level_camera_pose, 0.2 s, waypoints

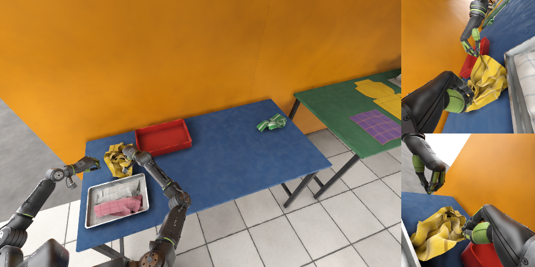R -458 965 677, -33 90 27, -68 -43 59, 0, tips 15 42 125, 22 49 125, 7 49 126, -12 47 122, -28 49 109. L -633 979 611, 10 92 37, -66 34 -67, 0, tips 14 -43 123, 22 -53 126, 3 -51 125, -13 -52 122, -28 -54 109. Base. Camera 1909, -1 74 67, 100 2 0
R385741419467590527432457559000t500500500i500500500m500500500r500500500l500500500 L342745403510592537434534433000t500500500i500500500m500500500r500500500l500500500 B500500500

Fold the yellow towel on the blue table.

R384735420465589529433454559000t505535481i496481491m498489494 L340744401512592538435536433062t500541502i501461502m499463502r499462501l499465500
